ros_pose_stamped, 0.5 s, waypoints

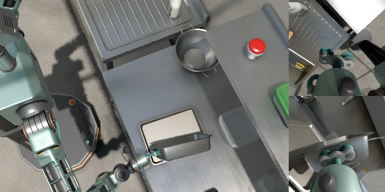R 481 -484 122, 99 12 7, -2 -32 95, 0. L 576 125 468, 3 -2 -100, -88 -48 -2, 40. Camera 273 -656 1650, 16 27 -95, 92 -40 4
right_pose: {position: {x: 0.4811, y: -0.4837, z: 0.1222}, orientation: {x: 0.529, y: 0.432, z: 0.618, w: 0.390}}
right_gripper: {position: 0.0000}
left_pose: {position: {x: 0.5757, y: 0.1250, z: 0.4679}, orientation: {x: 0.860, y: -0.509, z: 0.020, w: 0.002}}
left_gripper: {position: 0.0400}

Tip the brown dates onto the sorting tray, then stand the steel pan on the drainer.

right_pose: {position: {x: 0.4822, y: -0.4907, z: 0.1193}, orientation: {x: 0.505, y: 0.452, z: 0.609, w: 0.411}}
left_pose: {position: {x: 0.5752, y: 0.1257, z: 0.4680}, orientation: {x: 0.860, y: -0.509, z: 0.020, w: 0.003}}
